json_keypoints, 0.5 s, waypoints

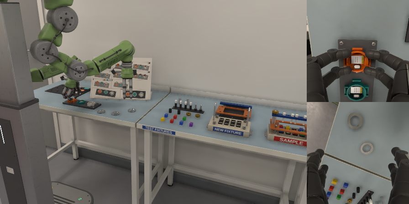R 372 -367 135, 0 0 -100, 89 46 0, 126, tips 18 -74 147, 18 74 147, -18 74 147, -18 -74 147. L 376 59 28, 0 21 -98, 100 0 0, 23, tips 18 20 131, 18 -19 131, -18 -19 130, -18 19 131. Base. Camera -878 -1041 612, 87 35 -36, 38 -92 1
{"right": {"points": [372.0, -367.1, 255.0, 307.5, -401.1, 134.9, 436.8, -333.3, 135.1], "thumb": [18.4, -73.8, 146.7], "index": [18.4, 73.7, 146.7], "middle": [-18.4, 73.7, 146.7], "ring": [-18.4, -73.7, 146.7]}, "left": {"points": [375.8, 34.1, 145.7, 397.0, 58.9, 28.3, 354.2, 58.9, 28.3], "thumb": [18.3, 19.5, 130.7], "index": [18.4, -19.3, 130.8], "middle": [-18.4, -19.0, 130.4], "ring": [-18.4, 19.4, 130.5]}, "base": [0.0, 0.0, 0.000]}

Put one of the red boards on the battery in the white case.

{"right": {"points": [372.0, -366.9, 255.0, 307.5, -401.0, 134.9, 436.9, -333.1, 135.1]}, "left": {"points": [392.7, 57.1, 170.4, 422.2, 82.2, 52.6, 360.5, 74.9, 52.0], "thumb": [18.3, 28.2, 130.7], "index": [18.4, -29.7, 130.9], "middle": [-18.4, -29.4, 130.4], "ring": [-18.4, 28.1, 130.5]}, "base": [-0.1, 0.0, 0.000]}
